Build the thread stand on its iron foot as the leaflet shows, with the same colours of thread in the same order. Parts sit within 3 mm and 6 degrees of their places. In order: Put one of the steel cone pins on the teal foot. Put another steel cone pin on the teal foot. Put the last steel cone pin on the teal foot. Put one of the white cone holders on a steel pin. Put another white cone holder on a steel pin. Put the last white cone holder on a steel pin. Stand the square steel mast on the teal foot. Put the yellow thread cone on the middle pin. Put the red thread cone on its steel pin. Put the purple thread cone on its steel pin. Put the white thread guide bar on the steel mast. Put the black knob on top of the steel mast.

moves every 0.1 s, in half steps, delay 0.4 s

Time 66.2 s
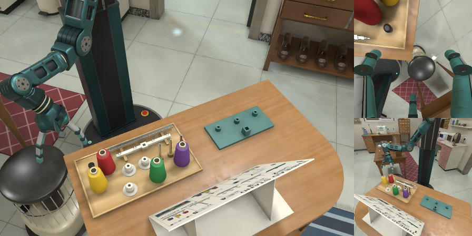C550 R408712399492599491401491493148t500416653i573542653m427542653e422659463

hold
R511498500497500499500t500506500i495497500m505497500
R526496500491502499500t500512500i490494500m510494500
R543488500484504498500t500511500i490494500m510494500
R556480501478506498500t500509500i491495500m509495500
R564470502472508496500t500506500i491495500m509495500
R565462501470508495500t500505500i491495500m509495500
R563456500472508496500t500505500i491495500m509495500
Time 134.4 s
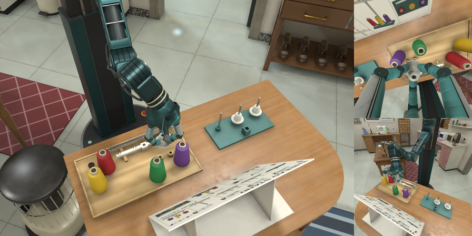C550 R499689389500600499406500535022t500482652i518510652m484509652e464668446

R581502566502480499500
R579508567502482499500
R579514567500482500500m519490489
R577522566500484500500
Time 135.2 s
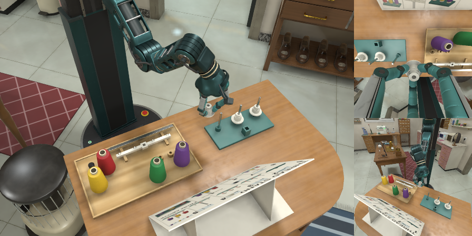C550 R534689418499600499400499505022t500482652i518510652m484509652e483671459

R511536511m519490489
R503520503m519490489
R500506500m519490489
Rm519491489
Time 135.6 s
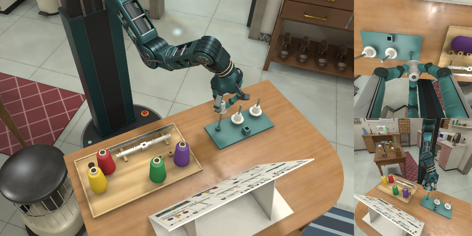C550 R546699428500600500400500498022t500482652i517510652m484509652e488674467

Rm519491489
R500500500m519491490
R500508500498500501500m519491490
R501514502m519491490
R499518503498500501500m519491490
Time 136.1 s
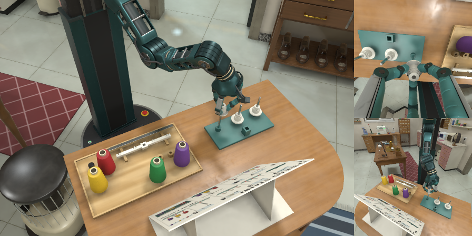C550 R547702429500600500400500498022t500482652i517510652m484509652e488676469

R500516500m519491490
R500510500m519491490
Rm520491490
Rm520491489
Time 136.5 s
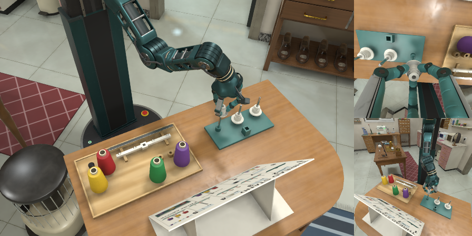C550 R547704429499600499400499498022t500482652i517510652m484509652e487677469

Rm520491489
R500502500m520491489
R500516500m520491489
R500530500m520491489
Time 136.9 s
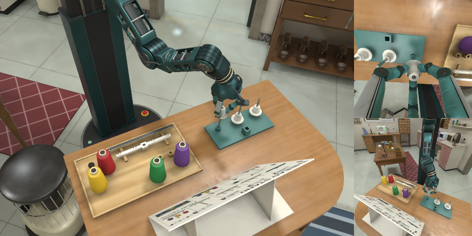C550 R547706429499600498400499498022t500482652i517510652m484509652e487678470

R500542500m520491489
R500550500m520491489
R500552500m520491489
R498550501m520491489
R500540500m520491489
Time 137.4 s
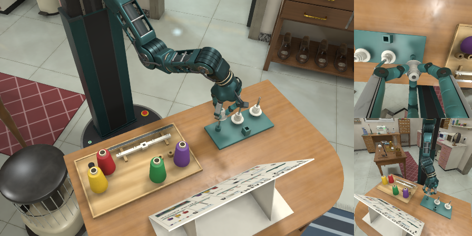C550 R547709429499600498400499498022t500482652i517510652m484509652e486679471

R500530500t500510495i484491491m515493492
R500518500t500504499i494497498m505498498
R500510500t500499500i501500500m499500500
R500504500t500499500i501501500
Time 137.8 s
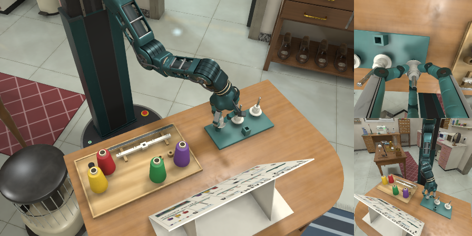C550 R547721429499600499400499498022t500482652i517510652m484509652e484681473

Rt500498500i501501500m499501500
Rt500498500i502501500m498501500
Rt500494500i505503500m494504500
Rt500491500i507504500m491505500
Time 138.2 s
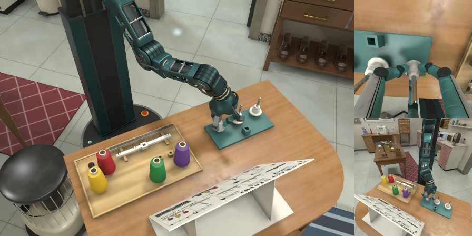C550 R547725429499600498400499498024t500481652i518511652m483510652e483682474

Rt500493500i508505500m490506500
Ri504502500
Ri501500500m499501500
R500496500
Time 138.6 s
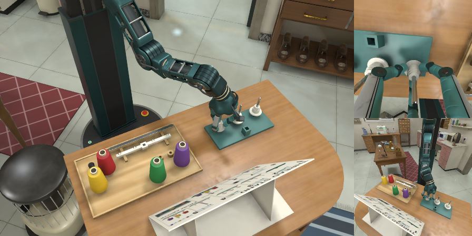C550 R547726429499600498400499498029t500477652i521512652m481511652e483682474

R500486500i499499500e500488500
R500470500e500470500
R500456500e500458500
R500448500e502456499
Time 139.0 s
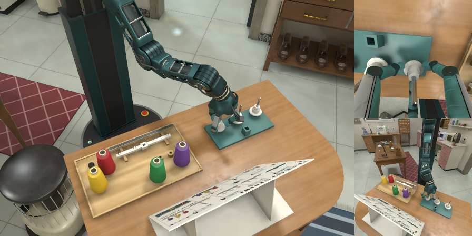C550 R547726429499600498400499498045t500470652i527515652m473516652e483682474

R500450500e502458499
R500458500e500460500
R500460500e500460500
R500460500e500460500
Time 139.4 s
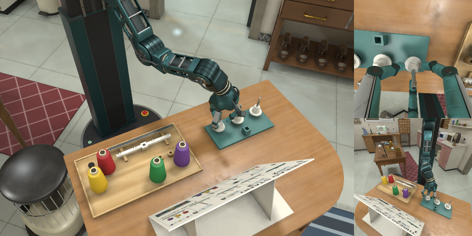C550 R547718429499600498400499498043t500470652i526515652m474515652e483677474

R500462500e498462501
R500464500e498462501
R500470500e498462501
R500482500e497470503
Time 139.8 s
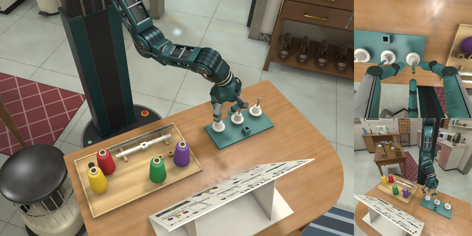C550 R547708429499600498400499498043t500470652i526515652m474515652e483668473

hold
hold
hold
hold
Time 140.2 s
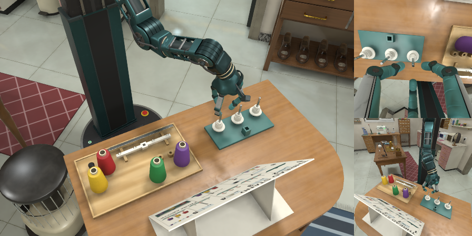C550 R547701429499600498400499498043t500470652i526515652m474515652e483659474

hold
R500478500
R498456501497500499500
R493440499491500493500
R483436496484500487500t500502500i498499500m501499500
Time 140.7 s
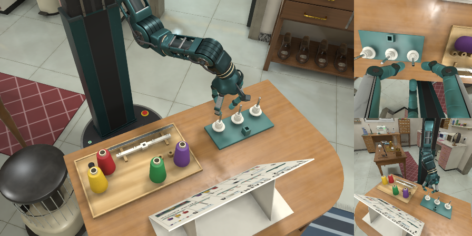C550 R547701429499600498400499498043t500470652i526515652m474515652e483658474

R467442492481502484500t500503500i497498500m503498500
R450456488478502483500
R432474482475502480500i497498499
R420488479474502478500t500507498i491495496m508495497
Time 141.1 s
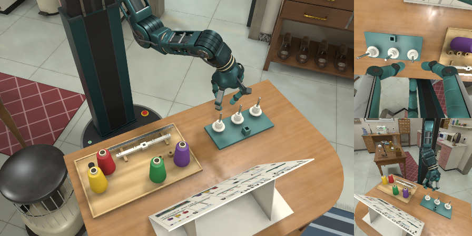C550 R546693429502600495400502498043t500470652i526515652m474515652e483658474

R408502477475502480500t500501500i498499500m501499500
R404514477477502481500t500506498i493496497m507496497
R402526477482502483500t500497501i504502502m497502502
R402532477488504487500
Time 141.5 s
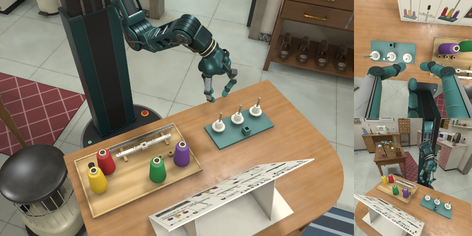C550 R536683425515596478401515498037t500473652i523513652m476514652e473665479

R405536480495504493500
R408542482502502499500
R410546481512502504500
R413550482519502509500
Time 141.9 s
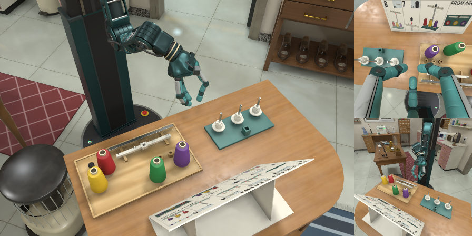C550 R516685420529588462404529495026t500478651i517510650m481511650e455673490

R418552484525502514500
R426554487528500516500
R433556489529500518500
R440558490532502519500
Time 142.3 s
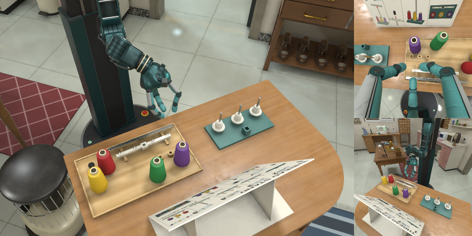C550 R495694416531588463405532497035t500474652i522513652m478513652e447675496

R451560492531500518500
R464560496527500517500
R477552496519500514500
R488538498512500508500
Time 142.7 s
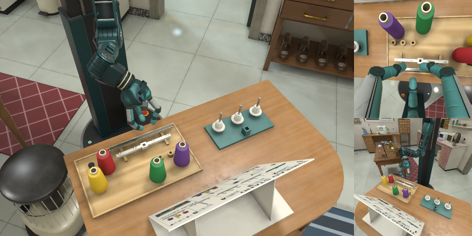C550 R478706413520596481402521503035t500474652i522513652m478513652e445674488

R496518502506500504500
hold
R500500500
hold
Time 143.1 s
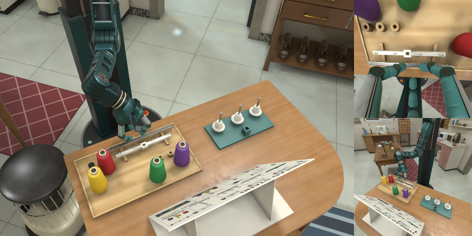C550 R470719413509600501401509506035t500474652i522513652m478513652e445671479

R500502500
R501514497
R499526498
R500532500
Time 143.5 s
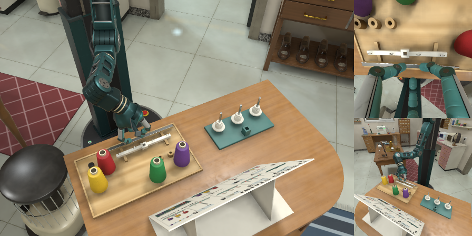C550 R469721413507600504400507506035t500474652i522513652m478513652e445670478

R500532500t500502500i498499500m502499500
R500524500t500504500i497498500m504498500
R500514500
Rt500504500i496498500m504498500
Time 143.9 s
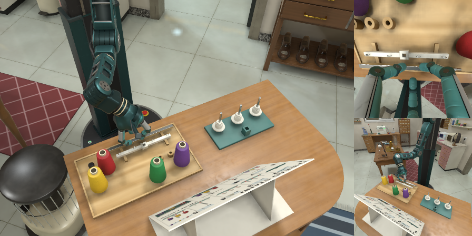C550 R469724413507600504400507506035t500474652i522513652m478513652e445670478

Rt500504500i496498500m504498500
Rt500504500m504498500
Rt500504500i496498500m504497500
Rt500504500i496498500m504497500
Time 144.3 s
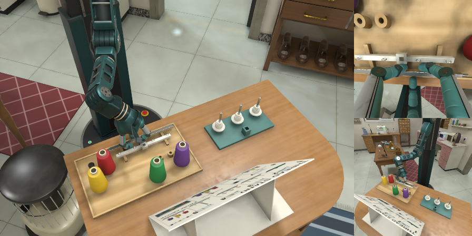C550 R469730413507600504400507506029t500477652i520511652m480511652e445670478

Rt500504500i496498500m502499500
Rt500505500i501500500m500500499
Rt500505500m500500499
Rt500506500
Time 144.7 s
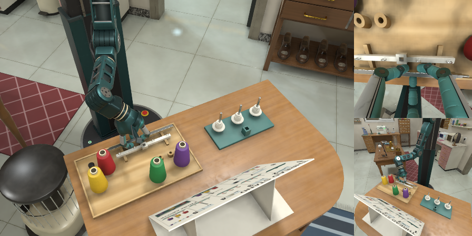C550 R469730413507600503400507506020t500482652i516509652m484509653e445670478

Rt500506500
Rt500507499
Rt500507499
Rt500507496i493496497m508495496
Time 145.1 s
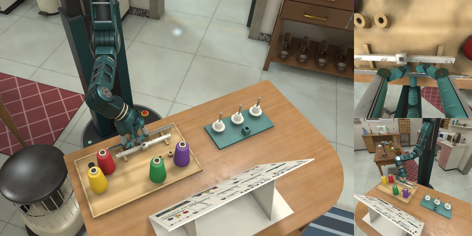C550 R469730413507600503400507506017t500485653i515509652m484509653e445670478

Rt500517490i480488488m522487487
R500496500t500525482i469482477m534480475
R500476500t500526481i473484477m537479470
R500452500496500502500t500524483
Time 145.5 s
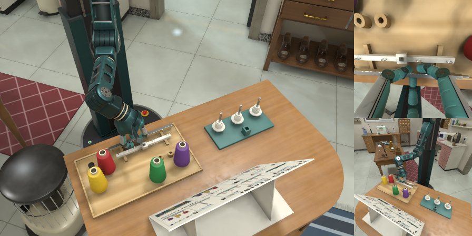C550 R469730413507600503400507506016t500490654i516509652m482510653e445670478

R504424500486494503500t500525482m536479471
R512404502477488507500i476486480
R524400501473484509500
R536406498471482510500
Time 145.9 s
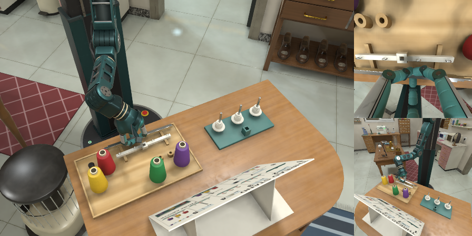C550 R469728413507600503400507506005t500495651i506503647m483510652e445670478

R549418497470482510500
R555428497470482510500
R558436498470482510500
R561440501470480510500
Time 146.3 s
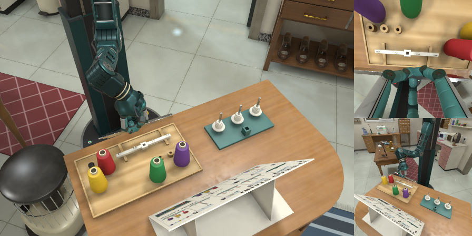C550 R471709412503599488400502498004t500495651i506503647m483510652e446671481

R564444502471480510500
R566450503471480510500
R566456503469480508500
R567458505469480508500
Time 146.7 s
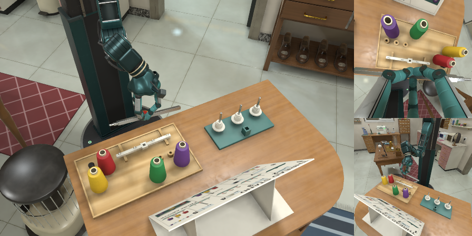C550 R483692411498594465401492485004t500495651i506503647m483510652e451671482

R568460507471480510500
R568462509471478510500
R569466511470478510500
R569470511470478510500
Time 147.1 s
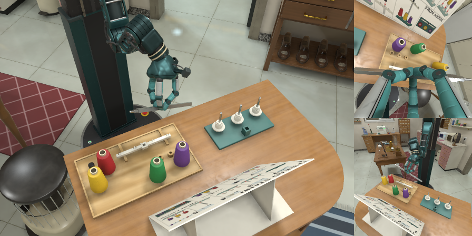C550 R497681411498583444406480473004t500495651i506503647m483510652e458671484

R570472512472478511500
R573474513472478511500
R573478515471478510500
R573480515471478510500
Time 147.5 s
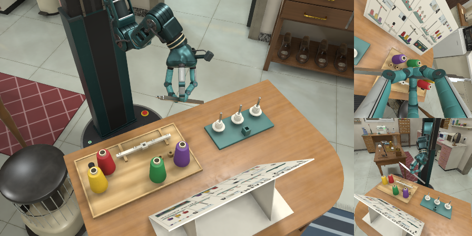C550 R512672412502568427413465465004t500495651i506503647m483510652e464670486

R577482518472478511500
R579486519472476511500
R582494520472476511500
R585500523472476511500
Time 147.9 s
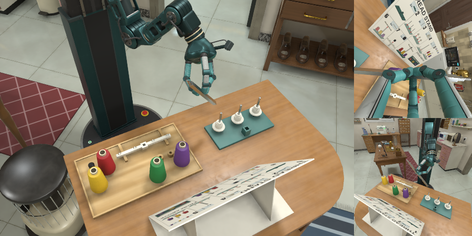C550 R529666415510551415423450460004t500495651i506503647m483510652e470670489

R586512525473478513500
R585524528475478512500
R576542527477478512500
R564560524479478511500
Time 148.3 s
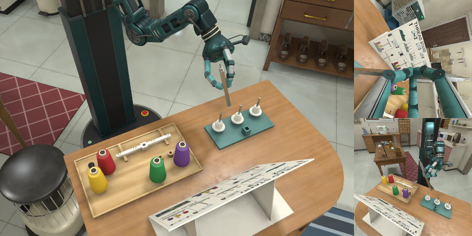C550 R546663419522534408435435461004t500495651i506503647m483510652e475669492

R545572516480480510500
R526576511483484507500
R511566506487488505500
R503550501493492505500
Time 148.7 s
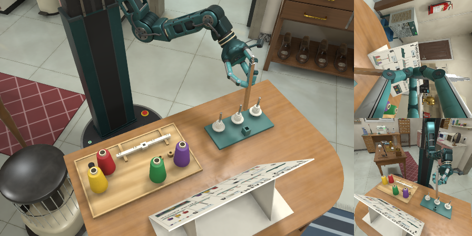C550 R565667424534518408448422465004t500495651i506503647m483510652e480667496

R497526499497496503500
hold
hold
R500500500
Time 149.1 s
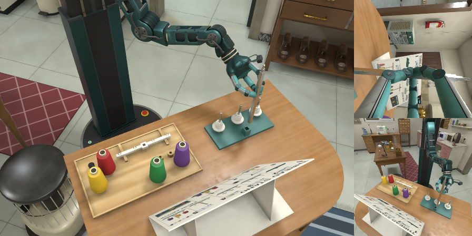C550 R573682427545508411457415471004t500495651i506503647m483510652e478668497

hold
R500500500
R502506499501504502500
R503512497502508504500
R504512498502508504500
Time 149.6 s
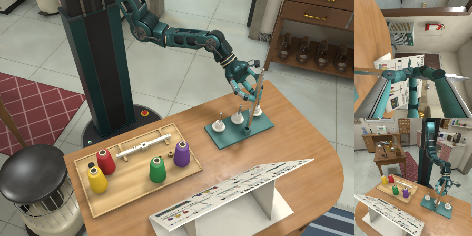C550 R573686427546508412459414471004t500495651i506503647m483510652e478668497

R502510499
R500512500500500500500
R498512501
R498508501
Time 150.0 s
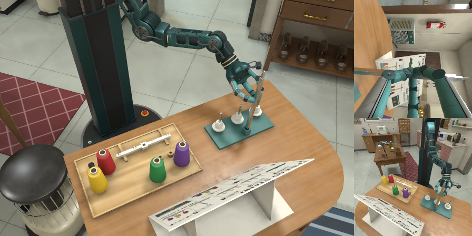C550 R573688427543509410459413472004t500495651i506503647m483510652e480668497

hold
hold
R500510500
R500520500
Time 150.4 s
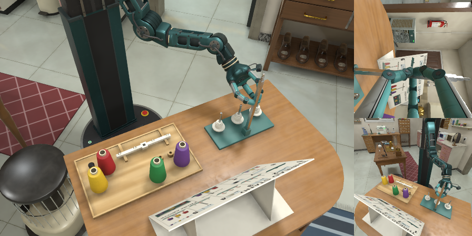C550 R573690427542509410459413472004t500495651i506503647m483510652e480667497

R498524501
R500522500t500524483i477487480m536479472
R500518500t500514489i485491488m528484481
R500510500t500494498i503502500m509495494
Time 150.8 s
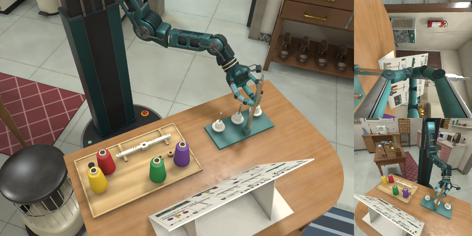C550 R574692427542509410459413472004t500495651i506503647m483510652e480667497

Rt500482502i516509505m495503500
Rt500478502i519511505m493504500
Rt500478503i519511506m492505501
Rt500490501i509505502m495503501
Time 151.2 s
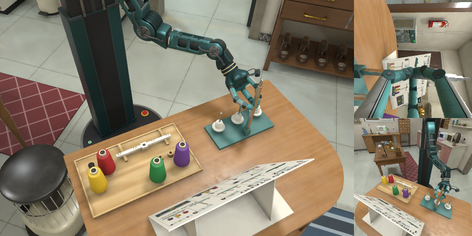C550 R574696427542509410459413472005t500494650i506503647m483510652e481667497

Rt500499500i502501500
Rt500503500
R497500503
R491494519m501500500
